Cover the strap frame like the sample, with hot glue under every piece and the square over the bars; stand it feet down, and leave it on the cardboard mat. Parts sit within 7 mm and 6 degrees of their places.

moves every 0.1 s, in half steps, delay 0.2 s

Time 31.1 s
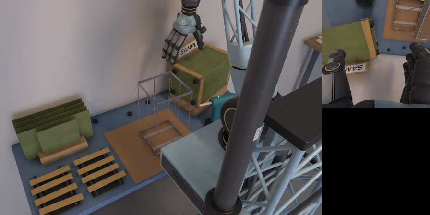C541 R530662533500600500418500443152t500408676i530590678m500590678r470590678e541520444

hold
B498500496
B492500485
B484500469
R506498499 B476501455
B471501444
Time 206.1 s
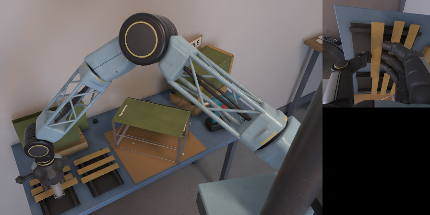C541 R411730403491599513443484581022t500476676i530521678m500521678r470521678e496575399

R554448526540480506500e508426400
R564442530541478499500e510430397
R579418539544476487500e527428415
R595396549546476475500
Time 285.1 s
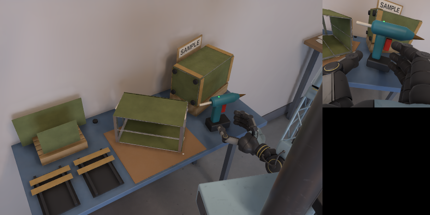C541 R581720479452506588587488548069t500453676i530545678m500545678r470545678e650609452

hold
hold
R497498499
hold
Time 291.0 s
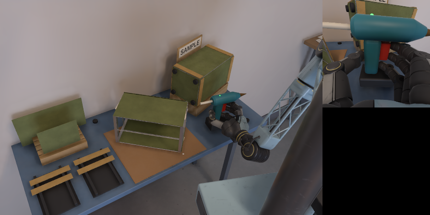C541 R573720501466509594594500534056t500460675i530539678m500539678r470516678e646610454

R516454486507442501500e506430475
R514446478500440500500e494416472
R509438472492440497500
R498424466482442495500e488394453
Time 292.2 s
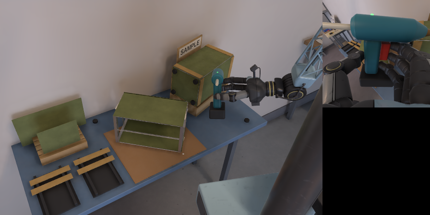C541 R559676482404528509520539590056t500460675i530539678m500539678r470516678e626549429

R383442485451492498500
R378450487452496500500
R378460487452500500500t500508499r500492497
R376468488454502501500
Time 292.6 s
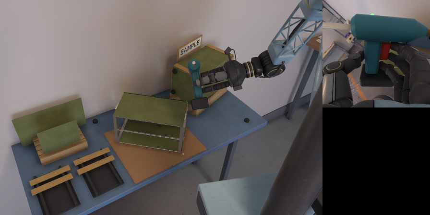C541 R534663478405530490515570570055t500461675i530539678m500539678r470517679e610542426

R374474489455504503500
R374484489456504505500e444518526
R374492489457508506500
R373502487458510508500
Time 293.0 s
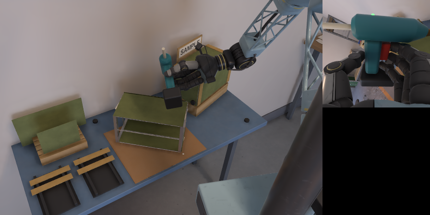C541 R510657475405526482515588546055t500461675i530540678m500539678r470517679e600543429

R375510486458512510500
R382520487461514511500
R396530488466516511500
R419534486474518512500e467558543
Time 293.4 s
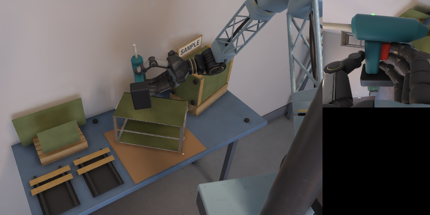C541 R482657473403515481512598515055t500462675i530540678m500539678r470518679e589550436

R444536488482518513500e476556539
R468530492489514509500
R488516499495508504500
hold
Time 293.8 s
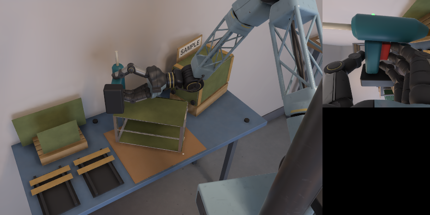C541 R463664470401503489504600493054t500462675i530540678m500539678r470518679e582562446

R504496500
hold
hold
R503506503t500509498i500493499m500494499r500488496
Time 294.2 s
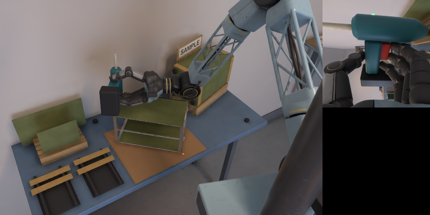C541 R462666470400501493502600491054t500462675i530540678m500539678r470518679e582565448

R506512508t500518495i500488498m500489498r500484493
R509508525t500524493i500485497m500486497r500481492
R510500542
R512498552t500524493i500486498m500487498r500477491
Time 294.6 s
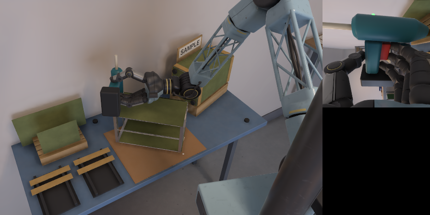C541 R462668471400501493502600491051t500463675i530538677m500537677r470518679e582567449

R510498552i500488498m500489498
R510498552
R508496547m500491498r500476490
R507496530
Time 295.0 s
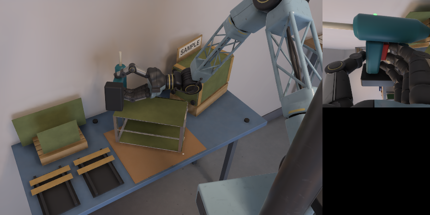C541 R465668482400501493502600491046t500465675i530535677m500534677r470519679e584570451

hold
hold
hold
R500496500t500520494i500491498m500492498r500481493
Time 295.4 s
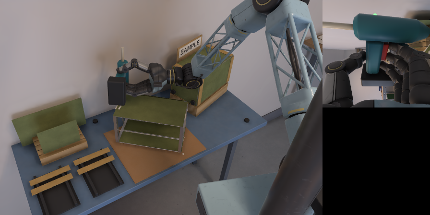C541 R466668487400501493502600492046t500465675i530535677m500534677r470519679e584571451

R500492500t500516496i500493499m500494499r500483494
R500478500t500513497i500495499m500496499r500484494
R506466499503502501500t500511498i500495500m500497500r500485495
R534460498517506494500t500509498i500495499m500496499r500486495e513446466
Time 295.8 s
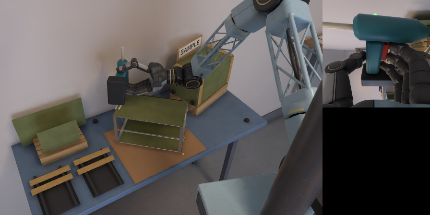C541 R465666488400501493502600492048t500465675i530536678m500536678r470519679e585570451

R570460499534512489500t500509498e524422447
R605460503544514485500t500508498r500485495e541416435
R628466506545512484500e551420433
R650476511549512482500t500507499m500494499e555430433
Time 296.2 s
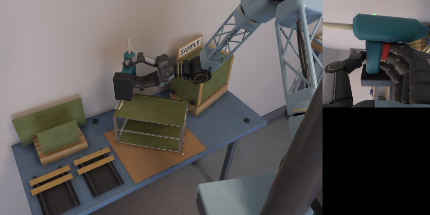C541 R476659488400507500507599509051t500464675i530538678m500538678r470519679e588560444

R665486515554514482500i500494499m500495499e558442439
R671500519555514482500
R669514520555516482500
R666532522557518481500r500488495
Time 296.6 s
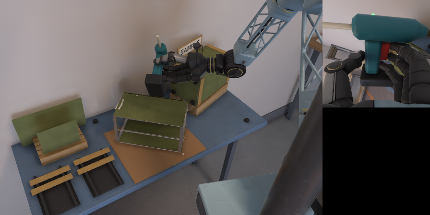C541 R513656492403518518525584548053t500462676i530538678m500538678r470517679e602542427

R661546522557520481500i500495499m500496499
R646560522552524483500
R630570520548526485500e559552537
R609580517544530485500e539564553
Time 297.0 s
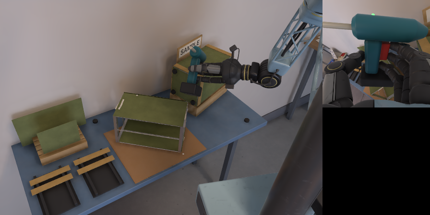C541 R547665497411519541544554572054t500461676i530539678m500538678r470516678e616544427

R590588514539534485500e532578560
R572594509535536484500
R553594507530538484500
R534592502524538485500
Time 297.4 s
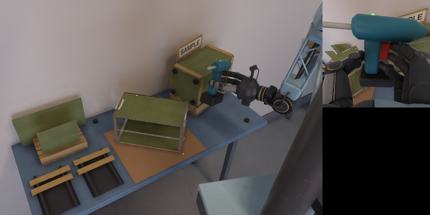C541 R566681501423514562563529572054t500461676i530539678m500538678r470516678e623555435

R517592499518540485500
R505590498513542485500
R498586495510540484500
R490574492508532488500r500490497
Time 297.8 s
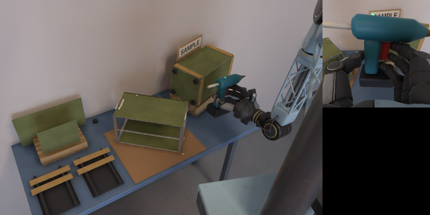C541 R574700502445509583584509554054t500460676i530539678m500538678r470516678e628577449

R490562493503522492500
R492550497500512496500
R497540497
R497532499e510542507
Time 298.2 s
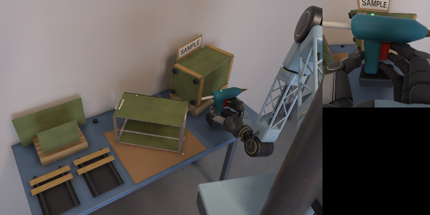C541 R573717501465509593594500535055t500460676i530539678m500538678r470515678e624600460

R500524500t500507499i500497500m500498500r500494498e521532502
R502514499t500501500i500499500m500499500r500499500
R502506499500500500500t500500499i500501500m500501500r500501500
Rt500501500
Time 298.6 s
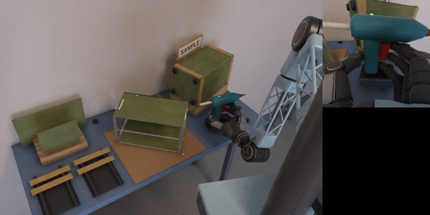C541 R573722501465509593594500535057t500458677i530539678m500539678r470516679e626607461

Rt500501500i500501500r500501500
Rt500501500i500501500m500501500r500502500
Rt500497500i500504500m500504500r500504500
Rt500493500i500508500m500508500r500510500
Rt500489499i500510500m500511500r500516500
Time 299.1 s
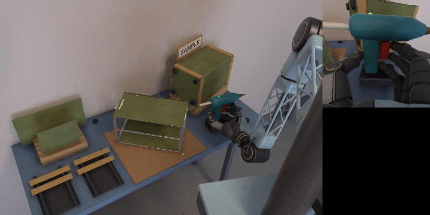C541 R573723501465509593594500535060t500457677i530541678m500541678r470517679e626607461

R502504499t500493499i500507500m500507500r500517499
R504506498t500497500i500503500m500502500r500516500
R506504493t500501500i500499500m500499500r500513500
R507500481t500503500i500498500m500498500r500511500e522508495
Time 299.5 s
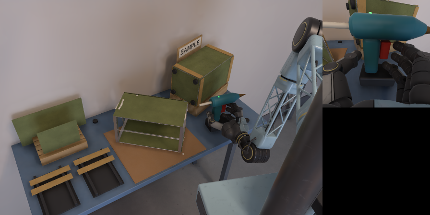C541 R573723501465509593594500535078t500449676i530550678m500550678r470531679e626608461

R513498461i500497500m500497500e554518484
R522496442i500497500e558522483
R526492422
R521488425496496500500t500503500i500498500m500498500r500497500e535496486
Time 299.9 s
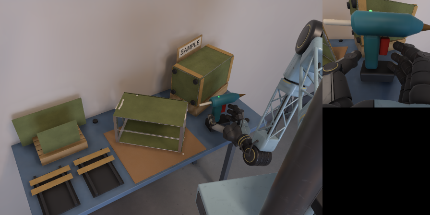C541 R576724495466509593594500535074t500450676i530548678m500548678r470546678e635611459

R509480452483490501500t500506500i500495500m500495500r500493500e532448474
R499472478473484503500t500509500i500492500m500491500r500489500e512400468
R492470488468482501500t500511500i500489500m500489500r500488500e491372465
R493470490467482500500t500512500i500488500m500488500r500489500
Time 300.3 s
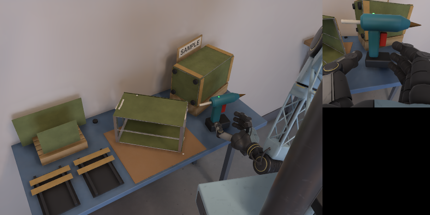C541 R579720482461517591592503539068t500454676i530544678m500545678r470542678e640601454

R490468487467480500500t500506500i500494500m500495500r500495500
R479462483469478499500t500505500i500495500m500495500r500496500
R471458480471476498500i500499500m500499500
R469458481472476497500t500505498i500497499m500497499r500497499
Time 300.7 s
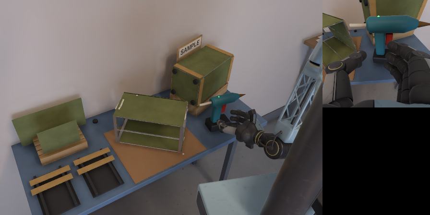C541 R577715480451534580587513548046t500464676i530534678m500534678r470531678e637581448

R467458480472474497500t500503500i500497500m500497500r500499500
R451450478472470497500t500503500i500498500m500498500r500499500
R434442475473466494500t500505499i500497499m500497499r500497499
R426440472475462494500t500500501i500499500m500499500r500501500
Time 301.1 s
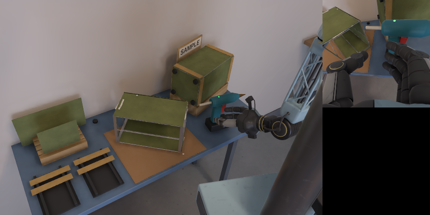C541 R569706474438551559576524560040t500468675i530531678m500531678r470529678e626553432

R415442473477460493500t500499500r500501500
R401442475481458491500
R387442474484456490500t500499500
R378448474489456490500
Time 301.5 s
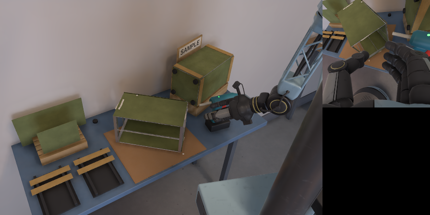C541 R552693467428563530560533573037t500469676i530529678m500530678r470529678e614537419

R375456475492456488500
R374464478495458489500
R376472479499462487500
R381480479500464489500
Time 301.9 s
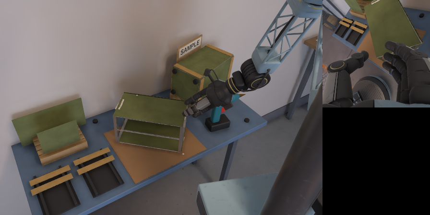C541 R526683461429570502537534587038t500468676i530529678m500530678r470529678e597530413

R376486477501464488500e439510510
R368494474504462485500e452522526
R362502472508462483500e450530536
R362510472508464483500e438538541
